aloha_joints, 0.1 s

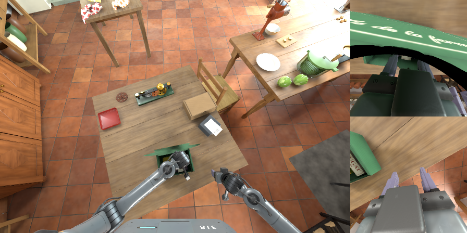R joints -41 44 -22 122 -10 -57 57, 183 -263 137, 21 0 -98, 1 -100 0, 60. L joints -5 6 -52 95 -3 -87 67, 245 -29 126, 0 0 -100, 21 -98 0, 54. Torso joints 659. Base. Head 0 69. Camera 216 0 987, 36 0 -93, 0 -100 0
[-0.087, 0.107, -0.908, 1.665, -0.055, -1.527, 1.175, 0.57, -0.708, 0.773, -0.381, 2.130, -0.182, -0.998, 0.988, 0.64, 0.659, 0.000, 0.000, 0.000, -0.001, 1.199]

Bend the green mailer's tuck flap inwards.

[-0.088, 0.106, -0.911, 1.664, -0.054, -1.527, 1.176, 0.57, -0.711, 0.776, -0.380, 2.131, -0.181, -0.997, 0.988, 0.64, 0.659, -0.008, -0.011, 0.052, 0.002, 1.199]
